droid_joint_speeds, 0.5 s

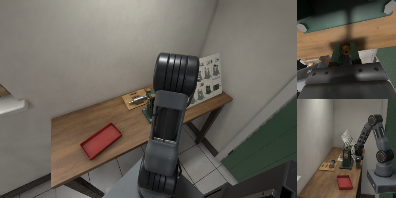R joints 59 19 135 -1 26 -40, 225 -272 787, -1 0 -100, -31 -95 0, 23. Torso joints 414. Base. Head -45 46. Camera -3 109 1443, 49 -49 -72, -71 -70 0

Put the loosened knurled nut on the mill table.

[0.00, 0.07, 0.00, 0.00, -0.07, 0.00, 0.64, 0.000, 0.000, 0.000, 0.000, 0.00, 0.00]
